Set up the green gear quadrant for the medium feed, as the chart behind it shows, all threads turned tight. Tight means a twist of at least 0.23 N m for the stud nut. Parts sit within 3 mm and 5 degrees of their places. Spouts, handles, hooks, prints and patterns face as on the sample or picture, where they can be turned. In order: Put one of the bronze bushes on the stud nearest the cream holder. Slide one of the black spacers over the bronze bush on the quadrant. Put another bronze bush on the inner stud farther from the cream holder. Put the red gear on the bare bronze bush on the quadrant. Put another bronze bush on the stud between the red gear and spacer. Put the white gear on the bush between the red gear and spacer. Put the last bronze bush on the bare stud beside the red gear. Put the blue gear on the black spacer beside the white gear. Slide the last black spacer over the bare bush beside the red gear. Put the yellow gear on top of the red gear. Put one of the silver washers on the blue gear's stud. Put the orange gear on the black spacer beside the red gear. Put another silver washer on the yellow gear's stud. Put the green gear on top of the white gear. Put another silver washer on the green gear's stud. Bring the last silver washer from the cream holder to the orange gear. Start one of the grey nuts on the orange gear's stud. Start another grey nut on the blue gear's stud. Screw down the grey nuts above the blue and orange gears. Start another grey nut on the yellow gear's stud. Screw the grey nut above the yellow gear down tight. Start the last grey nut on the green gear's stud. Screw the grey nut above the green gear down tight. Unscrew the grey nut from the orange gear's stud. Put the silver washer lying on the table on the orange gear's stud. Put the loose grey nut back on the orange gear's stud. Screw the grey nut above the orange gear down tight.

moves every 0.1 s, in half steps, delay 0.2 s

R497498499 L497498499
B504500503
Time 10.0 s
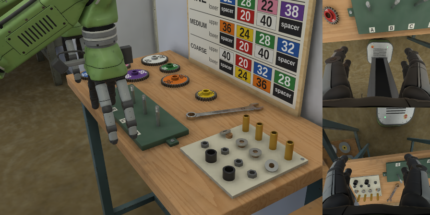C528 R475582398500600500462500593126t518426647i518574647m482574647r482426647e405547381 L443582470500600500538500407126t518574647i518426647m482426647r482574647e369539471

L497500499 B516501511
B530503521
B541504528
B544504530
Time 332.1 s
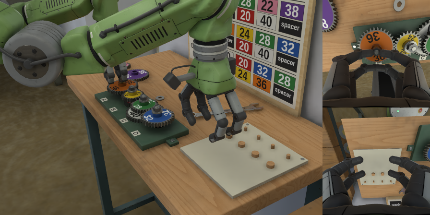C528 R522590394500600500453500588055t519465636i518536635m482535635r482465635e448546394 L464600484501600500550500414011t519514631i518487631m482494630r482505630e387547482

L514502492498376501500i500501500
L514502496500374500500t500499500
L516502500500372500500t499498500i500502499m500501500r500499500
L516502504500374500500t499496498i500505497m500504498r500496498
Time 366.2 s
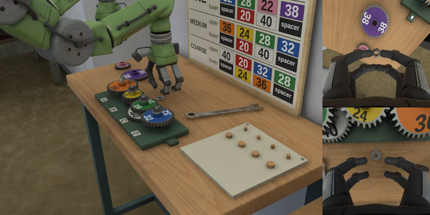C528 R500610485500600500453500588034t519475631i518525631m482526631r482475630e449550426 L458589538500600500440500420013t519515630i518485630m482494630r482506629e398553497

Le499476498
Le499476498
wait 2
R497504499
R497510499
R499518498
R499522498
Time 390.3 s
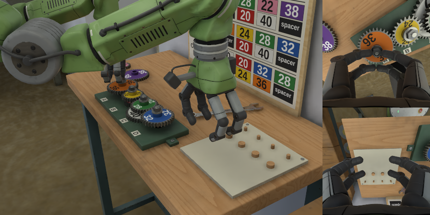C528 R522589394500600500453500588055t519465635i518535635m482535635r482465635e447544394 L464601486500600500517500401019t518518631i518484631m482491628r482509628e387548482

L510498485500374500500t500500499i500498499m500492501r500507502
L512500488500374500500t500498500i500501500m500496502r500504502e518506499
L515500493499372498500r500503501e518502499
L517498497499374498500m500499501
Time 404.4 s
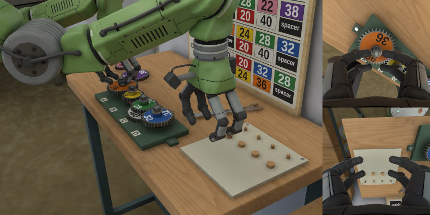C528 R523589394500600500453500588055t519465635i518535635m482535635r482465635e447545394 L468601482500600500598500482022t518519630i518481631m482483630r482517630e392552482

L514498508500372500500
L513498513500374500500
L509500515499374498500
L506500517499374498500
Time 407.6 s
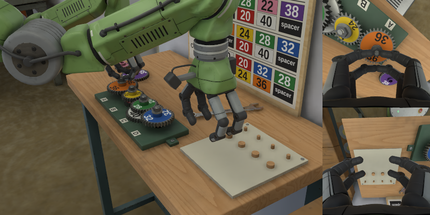C528 R522589394500600500453500588055t519465635i518535635m482535635r482465635e447545394 L471601490500600500426500567011t518514630i518487631m482496627r482507627e397557483

L502500485499618498500t500491495i500516491m500507496r500493496
L500500484499618498500t500493496i500514492m500506497r500494497
L497500483500618500500i500513493m500504498r500495498
L493500485500618500500t500494497r500496498
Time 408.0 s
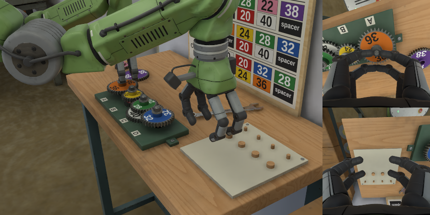C528 R523589394500600500453500588055t519465635i518535635m482535635r482465635e447545394 L473601486500600500499500600011t518514630i518487631m482496627r482507628e398555483

L489500486500618500500i500512494m500503498r500497498
L486500488500618500500t500495497i500511494
L483500491500618500500r500497498
L483500494499618498500m500502499
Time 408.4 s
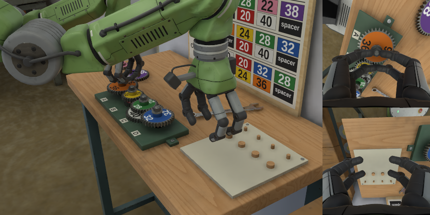C528 R522589394500600500453500588055t519465635i518535635m482535635r482465635e447545394 L471601483500600500574500568011t518514630i518487631m482495628r482507628e396553482

L482500497499618498500
L481500500500614500500m500503498
L483500503500600500500i500512494
L486500504500578500500i500512493r500496498
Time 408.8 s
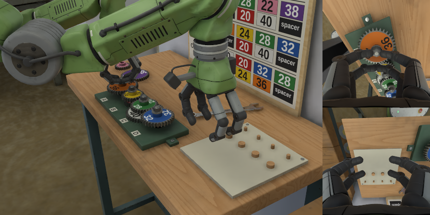C528 R522589394500600500453500588055t519465635i518535635m482535635r482465635e447545394 L468601482500600500600500492012t518514630i518487631m482495628r482507628e392552482

L492500502500544500500m500504498
L497500502500518500500t501494497
hold
hold
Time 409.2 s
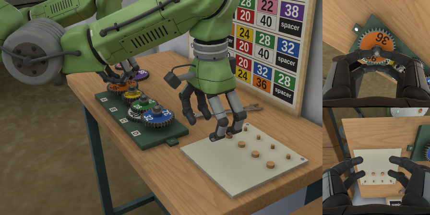C528 R522589394500600500453500588055t519465635i518535635m482535635r482465635e447545394 L466601482500600500590500456012t518514630i518487631m482495627r482507628e390551482

L497500502500514500500t500492496i499515491m500507496r500493496
L495500503500534500500t500487493i500522485m500514491r500486491
L491500505500550500500t500484490i500526480m500518487r500482487
L492500507500560500500i500527480
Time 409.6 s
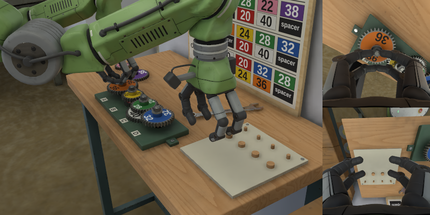C528 R522589394500600500453500588055t519465635i518535635m482535635r482465635e448545394 L466601483500600500585500447011t519514630i518487631m482496627r482507628e390551482

L492500510500564500500t499482489i500529478m500519486r500480486
L493500509500564500500i500529479
L493500509500564500500
L493500509500566500500
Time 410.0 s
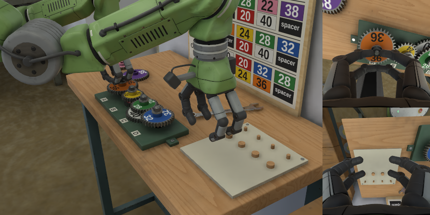C528 R522589394500600500453500588055t519465635i518535635m482535635r482465635e447545394 L465601484501600500554500416011t518514631i518487631m482496627r482507628e388549482

L493502509501562502500
L495502508501554502500
L495502508500544500500
L496502505500538500500
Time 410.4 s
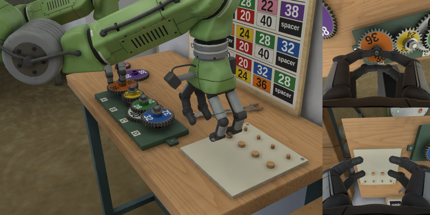C528 R522589394500600500453500588055t519465635i518535635m482535635r482465635e447545394 L464600486500600500515500401011t517514631i518487631m482496628r482507628e387548482

L496502505500530500500
L495502503501522502500
L494502501501512502500
hold
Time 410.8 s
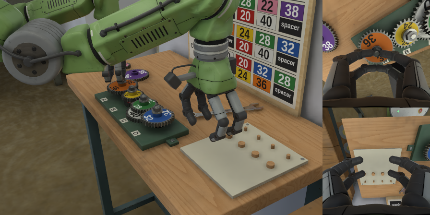C528 R523589394500600500453500588055t519465635i518535635m482535635r482465635e447545394 L464600487501600500495500400012t518515632i518487632m482496628r482507628e387547482

hold
L496498500500500500500
hold
Lt501481487i499529477
hold
L497498499500500500500
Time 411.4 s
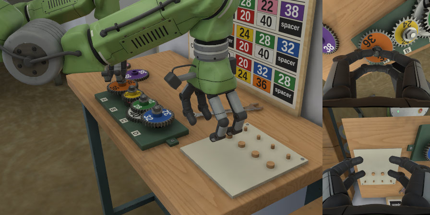C528 R523589394500600500453500588055t519465635i518535635m482535635r482465635e447545394 L464600487500600500493500400012t518515632i518487632m482496628r482507628e388547482

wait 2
Lm500518486r500481486
Lt500482488i500528479m500517487r500483487
L496500500t500491495i500515491m500508494r500492494
L494504501500504500500t500501500i500501500m500498500r500502500
Li500499500m500497500r500503500
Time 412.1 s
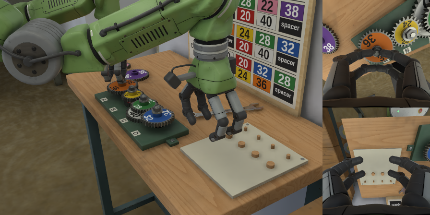C528 R522589394500600500453500588055t519465635i518535635m482535635r482465635e447545394 L464600487500600500493500400012t519514632i518487632m482496628r482507628e388547482

Lt500502500i500498500m500496500r500504500
L493492504500498500500t500503500i500497500m500496500r500504500
L495476510500496500500t500504500i500496500m500496500r500504500
L493456535500488500500t500508500i500492500m500487502r500510502
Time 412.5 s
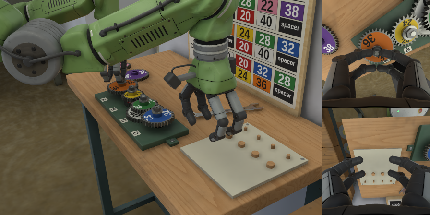C528 R522589394500600500453500588055t519465635i518535635m482535635r482465635e447545394 L464600487500600500492500400016t519517632i518485632m482492627r482510628e387547482

L490446564500478500500t500511499i500488499m500482502r500515502
L487450599500468500500t500514501i500485499m500479502r500519502
L482466622500460500500t500512504i500485504m500481506r500518506
L480484638500454500500t500508504i500490504
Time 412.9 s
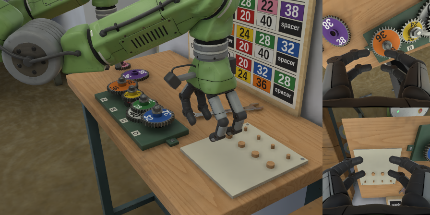C528 R522589394500600500453500588055t519465635i518535635m482535635r482465635e447545394 L462591499500600500506500400038t519528632i518474631m482476630r482524630e388543484

L479496643501452502500
L480502631501456502500m500499502
L484504610503462501500t500499499m500500501
L488504577503474501500
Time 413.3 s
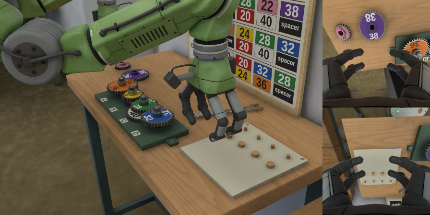C528 R522589394500600500453500588055t519465635i518535635m482535635r482465635e447545394 L459589527500600499538499407055t519536636i518465635m482464635r482536635e393542491

L492502545503484501500t499500500
L495500519t500501500
hold
hold
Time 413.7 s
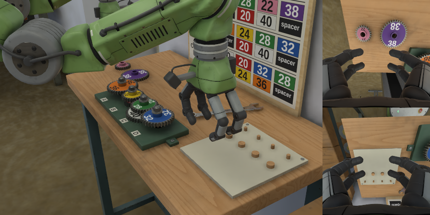C528 R522589394500600500453500588055t519465635i518535635m482535635r482465635e447545394 L458589538500600499550500413055t518535635i518465635m482464636r482536635e395541495

hold
hold
hold
hold
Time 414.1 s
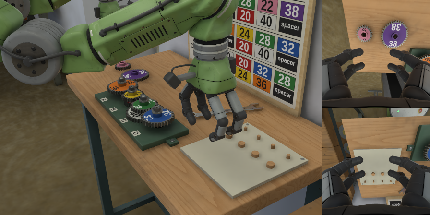C528 R522589394500600500453500588055t519465635i518535635m482535635r482465635e447545394 L458589538500600500550500413055t519536635i518465635m482464636r482536635e395541495

hold
hold
hold
hold
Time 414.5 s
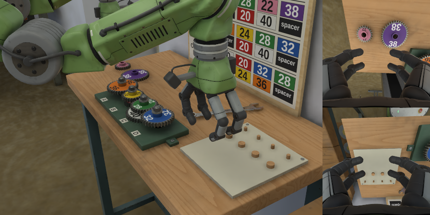C528 R522589394500600500453500588055t519465635i518535635m482535635r482465635e447545394 L458589538500600500549500413055t519536635i518465635m482464636r482536635e395541495

hold
hold
hold
hold
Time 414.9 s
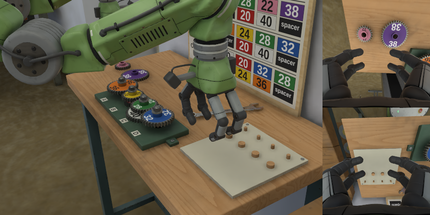C528 R522589394500600500453500588055t519465635i518535635m482535635r482465635e447545394 L458589538500600500549500413055t519536635i518465635m482464636r482536635e395541495

done
